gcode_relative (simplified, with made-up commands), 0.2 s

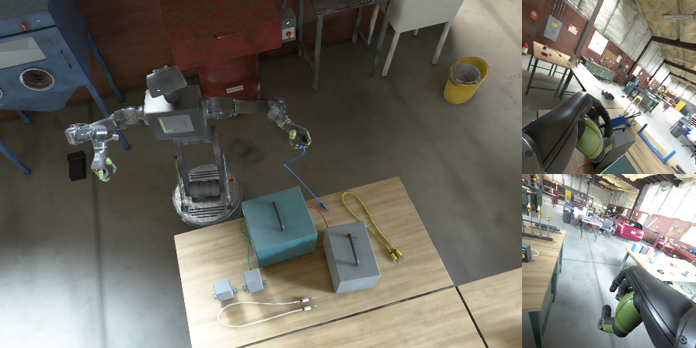R 403 -300 367, 34 24 -91, 91 -34 25, 16, tips 17 25 106, 17 68 107, 6 44 74, -10 40 66, -21 39 59. L 440 615 499, 95 0 -31, -6 -98 -17, 0, tips 15 -37 106, 19 -54 108, 6 -45 62, -10 -43 55, -22 -42 51. Base. Camera 1454 440 2040, -51 -1 -86, 8 100 -6

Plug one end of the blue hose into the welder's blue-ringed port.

T1 G91 G1 X0.0 Y0.0 Z0.0 A0.0 B0.0 C0.0 S15.8
T2 G91 G1 X-9.6 Y-10.1 Z-28.5 A0.0 B2.8 C-0.7 S0.5
